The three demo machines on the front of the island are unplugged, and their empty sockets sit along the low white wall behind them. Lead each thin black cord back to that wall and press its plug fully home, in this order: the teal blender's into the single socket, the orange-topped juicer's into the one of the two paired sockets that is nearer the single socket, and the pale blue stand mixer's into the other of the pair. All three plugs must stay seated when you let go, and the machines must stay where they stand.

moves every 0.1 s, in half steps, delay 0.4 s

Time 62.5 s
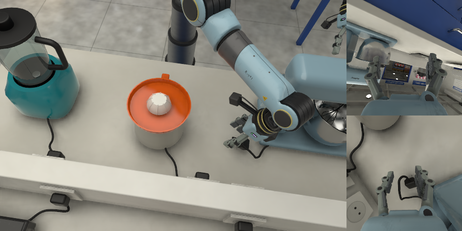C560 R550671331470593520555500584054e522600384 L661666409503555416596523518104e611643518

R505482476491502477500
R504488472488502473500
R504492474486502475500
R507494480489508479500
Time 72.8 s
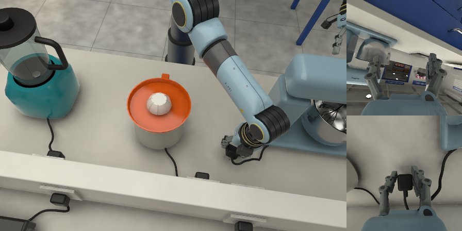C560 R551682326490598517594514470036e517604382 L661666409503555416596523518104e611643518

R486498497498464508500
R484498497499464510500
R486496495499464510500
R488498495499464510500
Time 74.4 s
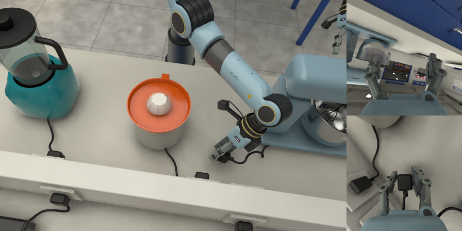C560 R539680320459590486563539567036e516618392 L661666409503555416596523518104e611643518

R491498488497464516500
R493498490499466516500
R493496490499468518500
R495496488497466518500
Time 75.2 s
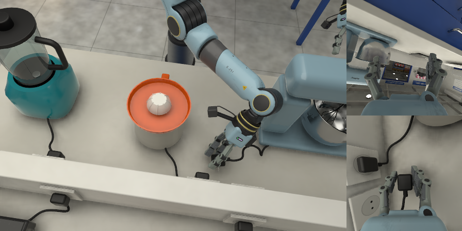C560 R535680315452579462512549586036e514627400 L661666409503555416596523518104e611643518

R506496492497468522500
R508494492497470522500
R510494493497470522500
R512496493499470522500
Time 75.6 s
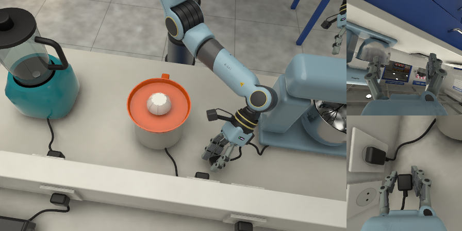C560 R534679312452572449483549585036e513631405 L661666409503555416596523518104e611643518

R514498493499470524500
R516496493497470524500
R516496495497470524500
R516498497497472524500
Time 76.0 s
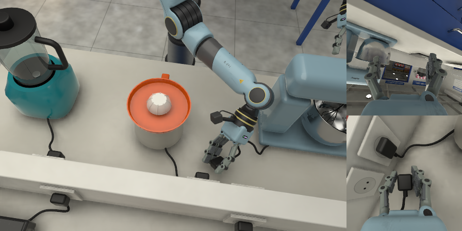C560 R536678310454564438457545578036e512633408 L661666409503555416596523518104e611643518

R518498497497472524500
R520498495498472526500
R520498495498472526500
R520500497498472526500
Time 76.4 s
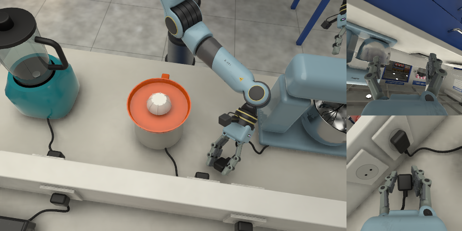C560 R539678309458555428433535566036e513635411 L661666409503555416596523518104e611643518

R520500497498474526500
R518498497498474526500
R516500497497474524500
R514502497497478522500
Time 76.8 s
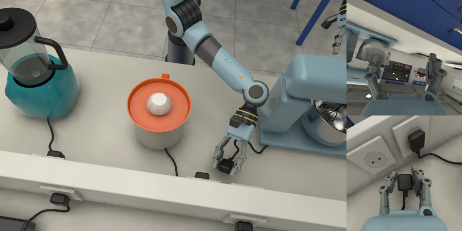C560 R543677307464547419416521550036e513636414 L661666409503555416596523518104e611643518

R510502497497482520500
R506500500499488514500
R502498500498494506500
R500498500498496502500
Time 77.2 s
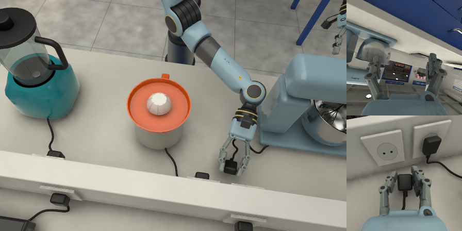C560 R547678306472539413405503532036e512637416 L661666409503555416596523518104e611643518

R500498500
hold
hold
hold
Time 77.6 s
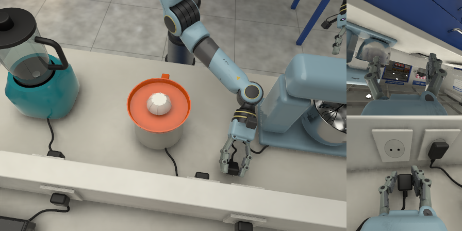C560 R549678306476535410403493523036e512638416 L661666409503555416596523518104e611643518

hold
R500506502
R500512502500500500508
R500510500
R500508500
hold
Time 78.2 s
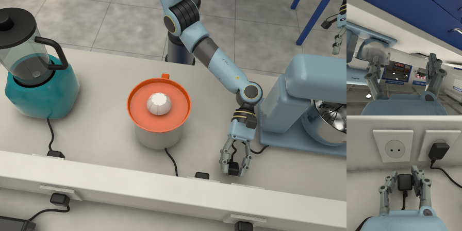C560 R549678306477535409403493522036e511638417 L661666409503555416596523518104e611643518

R498504502502500500500
R498504502506500498500
R498506502512498497500
R498508502522496493500
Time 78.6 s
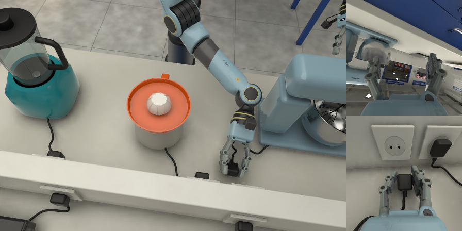C560 R549680306476535409403493523036e512637416 L661666409503555416596523518104e611643518

R498510504529496490500
R498510504533496488500
R498510502533496488500
R500510502533496490500
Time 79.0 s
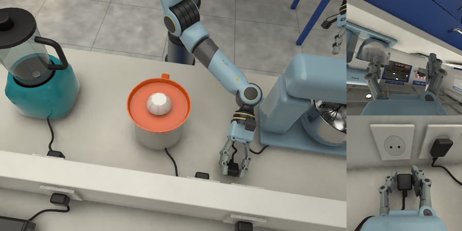C560 R549680306477539411403494522036e511637416 L661666409503555416596523518104e611643518

R500510504535496490500
R498508504536496492500
R500506504534498494500
R500504502528500496500
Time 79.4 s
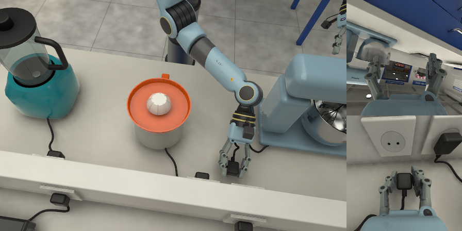C560 R549681306484559421402498518036e508638413 L661666409503555416596523518104e611643518

R500502502524500497500
R498500502516498497500
R498498502508498498500
hold
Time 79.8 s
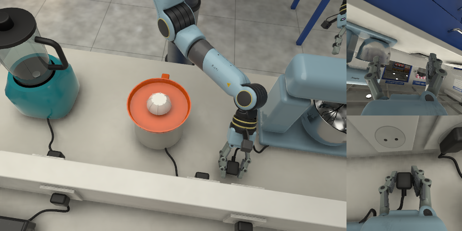C560 R549683307489578438401500516036e507634406 L661666409503555416596523518104e611643518

hold
hold
hold
hold
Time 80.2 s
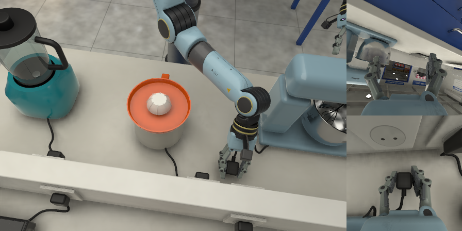C560 R549683307491585448401500516036e507631402 L661666409503555416596523518104e611643518

hold
hold
hold
hold
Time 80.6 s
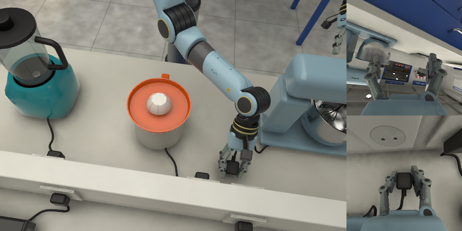C560 R549683307492585449401500516036e507631402 L661666409503555416596523518104e611643518

R500498500502500500490
hold
hold
hold
R498494502
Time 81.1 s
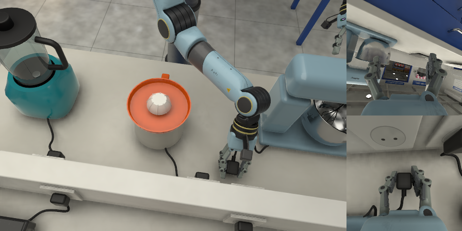C560 R549683307492585448401500516036e507631402 L661666409503555416596523518104e611643518

R498488502498500500500
R500478498492500500500
R502470496484502501500
R502468494476502503500
